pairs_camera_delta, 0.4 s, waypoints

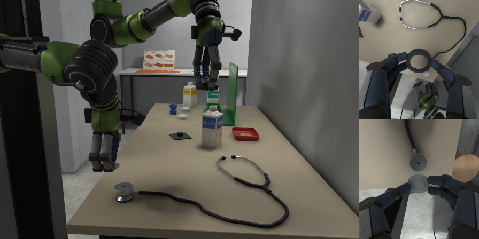R -155 105 648, -1 97 25, -5 25 -97, 30, tips 0 -24 129, 12 23 130, -12 23 130. L 68 -92 716, -1 97 25, 24 25 -94, 46, tips 0 32 145, 12 -31 147, -12 -31 146. Base. Camera 344, 1 -97 -25

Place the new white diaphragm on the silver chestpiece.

R: position x=+15 y=+18 z=+2 rotation rx=-0.1 ry=+0.0 rz=+0.0 grip=-15 thumb thumb_x=+0 thumb_y=+3 thumb_z=-1 index index_x=+0 index_y=-2 index_z=-1 middle middle_x=+0 middle_y=-3 middle_z=-1 | L: position x=+0 y=+0 z=+0 rotation rx=-0.3 ry=+0.1 rz=+0.2 grip=-15 thumb thumb_x=+0 thumb_y=-13 thumb_z=-3 index index_x=+0 index_y=+10 index_z=-2 middle middle_x=+0 middle_y=+11 middle_z=-2 | base forward=+0 left=+0 turn_left=+0.0
